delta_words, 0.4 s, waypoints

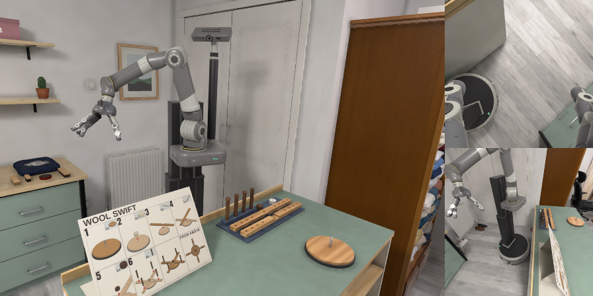R -606 332 1418, -5 89 -46, -100 -6 -1, 152, tips 0 -93 176, 30 122 159, 0 90 178, -30 122 159. Base. Camera 710, 1 25 97, 100 -4 0

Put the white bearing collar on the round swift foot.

R right 1 near 2 tipaway 0t500500500i500504496m500500500r500504496 B505501615
